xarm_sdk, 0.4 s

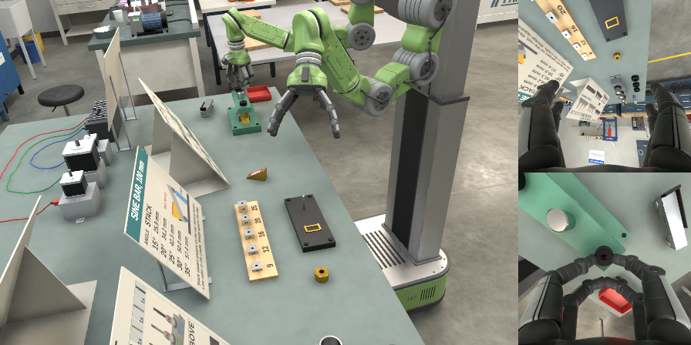R 518 -338 126, 0 0 -100, 62 -79 0, 19, tips 19 -18 145, 18 17 145, -18 4 141, -18 -5 141. L 534 435 285, 30 57 -77, -88 47 0, 126, tips 18 74 147, 18 -74 147, -18 -74 147, -18 74 147. Base. Camera 830 1263 737, -18 -82 -54, -96 26 -8
right.set_servo_cartesian([518.1, -338.1, 125.6, 179.9, 0.2, 38.1])
right.set_gripper_position(129)
right.move_thumb(18.6, -17.8, 145.3)
right.move_index(18.4, 17.4, 145.4)
right.move_middle(-18.4, 4.3, 140.6)
right.move_ring(-18.4, -4.7, 140.8)
left.set_servo_cartesian([534.1, 434.9, 285.5, -179.8, 40.0, -118.0])
left.set_gripper_position(850)
left.move_thumb(18.4, 74.0, 146.6)
left.move_index(18.4, -74.1, 146.5)
left.move_middle(-18.4, -74.1, 146.5)
left.move_ring(-18.4, 74.1, 146.5)
base.move(0.0, 0.0, 0.0)

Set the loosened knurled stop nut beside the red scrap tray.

right.set_servo_cartesian([527.9, -342.9, 126.2, 180.2, -0.1, 68.9])
right.set_gripper_position(33)
right.move_thumb(18.6, 5.0, 134.8)
right.move_index(18.4, -15.9, 128.5)
right.move_middle(-18.4, -15.1, 130.3)
right.move_ring(-18.4, 14.6, 130.2)
left.set_servo_cartesian([534.8, 434.9, 285.1, -179.9, 40.0, -118.0])
base.move(0.1, 0.0, 0.0)
